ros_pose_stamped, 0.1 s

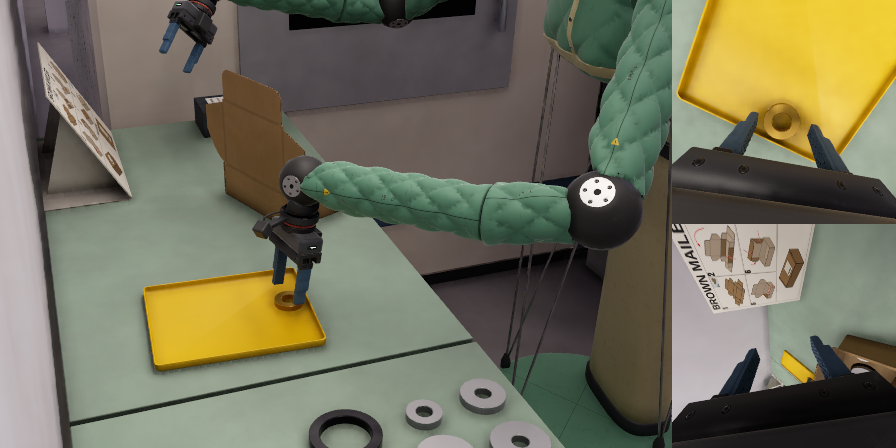R 956 -335 281, 45 57 -68, -60 -37 -71, 71. L 780 301 37, 16 6 -99, 36 -93 0, 70. Base. Camera 928 1638 875, -15 -87 -47, -99 17 1
right_pose: {position: {x: 0.9560, y: -0.3354, z: 0.2814}, orientation: {x: -0.823, y: 0.406, z: -0.082, w: 0.389}}
right_gripper: {position: 0.0712}
left_pose: {position: {x: 0.7796, y: 0.3011, z: 0.0367}, orientation: {x: -0.979, y: -0.184, z: -0.084, w: 0.017}}
left_gripper: {position: 0.0697}
base: {forward: 0.0000, left: 0.0000, turn_left: 0.000}

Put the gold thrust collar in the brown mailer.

right_pose: {position: {x: 0.9562, y: -0.3353, z: 0.2814}, orientation: {x: -0.823, y: 0.406, z: -0.082, w: 0.389}}
left_pose: {position: {x: 0.7798, y: 0.3008, z: 0.0211}, orientation: {x: -0.980, y: -0.182, z: -0.084, w: 0.017}}
